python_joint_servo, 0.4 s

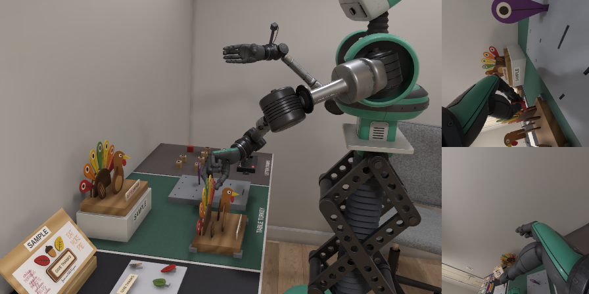R joints 8 43 14 123 -87 48 -118, 471 -200 458, 16 99 -1, 99 -16 -5, 96, tips 15 -12 123, 21 106 124, 4 106 125, -13 107 122, -28 104 102. L joints 72 34 -112 100 16 -110 69, 449 259 90, -6 83 -55, -99 -12 -8, 0, tips 14 -38 124, 23 -50 125, 6 -53 124, -10 -38 58, -22 -42 51. Torso joints 344. Base. Camera 202 1407 589, 19 -93 -30, -98 -21 5
right.servo_j([0.144, 0.752, 0.253, 2.140, -1.525, 0.840, -2.056])
right.gripper.move(0.096)
right.move_thumb(0.015, -0.012, 0.123)
right.move_index(0.021, 0.106, 0.124)
right.move_middle(0.004, 0.106, 0.125)
right.move_ring(-0.013, 0.107, 0.122)
right.move_little(-0.028, 0.104, 0.102)
left.servo_j([1.258, 0.590, -1.950, 1.747, 0.277, -1.913, 1.206])
left.gripper.move(0.000)
left.move_thumb(0.014, -0.038, 0.124)
left.move_index(0.023, -0.050, 0.125)
left.move_middle(0.006, -0.053, 0.124)
left.move_ring(-0.010, -0.038, 0.058)
left.move_little(-0.022, -0.042, 0.051)
torso.move(0.344)
base.move(0.000, 0.000, 0.000)

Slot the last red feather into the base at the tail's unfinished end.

left.servo_j([1.259, 0.603, -1.952, 1.751, 0.271, -1.902, 1.205])
left.move_thumb(0.020, -0.057, 0.117)
left.move_index(0.022, -0.046, 0.123)
left.move_middle(0.005, -0.046, 0.121)
left.move_ring(-0.010, -0.039, 0.058)
